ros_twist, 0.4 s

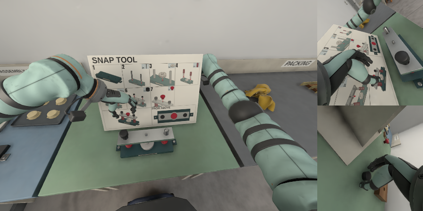R 709 -231 815, 26 -1 -97, 2 100 0, 44, tips 13 11 105, 18 68 105, 3 68 106. L 466 61 924, 0 0 -100, -33 94 0, 44, tips 12 -11 105, 18 -68 106, 3 -68 105. Base. Camera 223 -14 1241, 64 -13 -76, -15 -99 4

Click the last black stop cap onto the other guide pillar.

right_twist: {linear: {x: 0.000, y: 0.001, z: 0.000}, angular: {x: 0.00, y: 0.00, z: 0.00}}
right_gripper: {position: 0.020}
right_thumb: {thumb_x: 0.000, thumb_y: 0.035, thumb_z: 0.000}
right_index: {index_x: 0.000, index_y: -0.033, index_z: 0.000}
right_middle: {middle_x: 0.000, middle_y: -0.034, middle_z: 0.000}
left_twist: {linear: {x: 0.000, y: 0.000, z: 0.000}, angular: {x: 0.00, y: 0.00, z: 0.00}}
left_gripper: {position: 0.043}
left_thumb: {thumb_x: 0.000, thumb_y: 0.000, thumb_z: 0.000}
left_index: {index_x: 0.000, index_y: 0.000, index_z: 0.000}
left_middle: {middle_x: 0.000, middle_y: 0.000, middle_z: 0.000}
cmd_vel: {linear: {x: 0.000, y: 0.000}, angular: {z: 0.000}}
